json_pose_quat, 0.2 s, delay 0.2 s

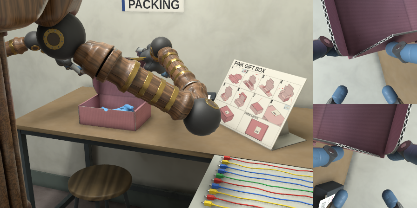R 758 -244 261, 79 42 -44, 60 -42 68, 97, tips 0 -58 179, 59 2 179, 0 58 179, -58 0 179. L 750 83 264, 80 -40 -44, -59 -44 -68, 97, tips 0 58 179, 58 -1 178, 0 -59 179, -59 0 179. Base. Camera -758 -822 626, 89 33 -32, 34 -94 -1
{"right": {"position": [0.758, -0.244, 0.261], "rotation": [0.096, 0.664, 0.529, 0.520], "gripper": 0.097, "thumb": [0.000, -0.058, 0.179], "index": [0.059, 0.002, 0.179], "middle": [0.000, 0.058, 0.179], "ring": [-0.058, 0.000, 0.179]}, "left": {"position": [0.750, 0.083, 0.264], "rotation": [0.102, -0.671, 0.519, -0.519], "gripper": 0.097, "thumb": [0.000, 0.058, 0.179], "index": [0.058, -0.001, 0.178], "middle": [0.000, -0.059, 0.179], "ring": [-0.059, 0.000, 0.179]}, "base": [0.000, 0.000, 0.000]}

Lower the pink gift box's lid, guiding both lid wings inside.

{"right": {"position": [0.759, -0.239, 0.259], "rotation": [0.095, 0.665, 0.529, 0.519], "gripper": 0.099, "thumb": [0.000, -0.060, 0.179], "index": [0.060, -0.002, 0.179], "middle": [0.000, 0.059, 0.179], "ring": [-0.058, 0.000, 0.178]}, "left": {"position": [0.751, 0.077, 0.262], "rotation": [0.101, -0.672, 0.517, -0.521], "gripper": 0.099, "thumb": [0.000, 0.060, 0.179], "index": [0.059, 0.001, 0.179], "middle": [0.000, -0.058, 0.179]}}
